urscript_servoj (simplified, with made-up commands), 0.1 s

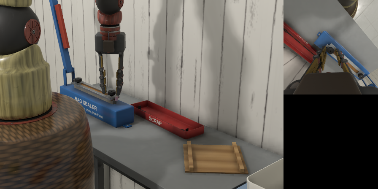R joints -32 6 40 104 0 29 160, 419 239 111, 0 0 -100, -79 61 0, 34. Torso joints 250. Camera -273 -989 576, 52 79 -33, 84 -55 0
servoj([-0.5523, 0.0979, 0.7034, 1.8235, -0.0070, 0.5146, 2.7856])
rq_move(189)
set_torso([0.250])

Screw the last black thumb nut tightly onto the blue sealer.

servoj([-0.5511, 0.0954, 0.7033, 1.8274, -0.0095, 0.5129, 2.3502])
